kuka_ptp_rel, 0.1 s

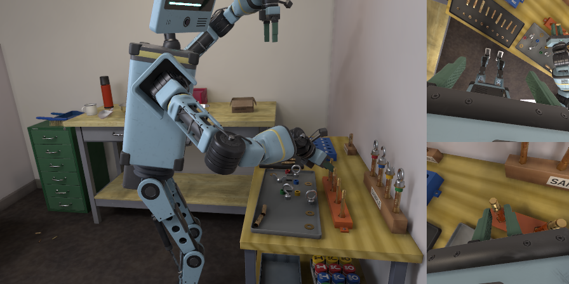R joints 53 55 -57 101 34 -42 38, 581 -300 79, 74 19 -64, 25 -97 0, 23. L joints 143 4 -94 55 125 -111 56, 453 26 536, 1 0 -100, 0 -100 0, 110. Torso joints 497. Base. Camera 71 -1334 558, 8 95 -31, 99 -10 -6

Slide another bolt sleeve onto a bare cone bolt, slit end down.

R: PTP_REL {A1 0.44, A2 1.32, A3 0.69, A4 2.25, A5 1.49, A6 -2.34, A7 1.05}
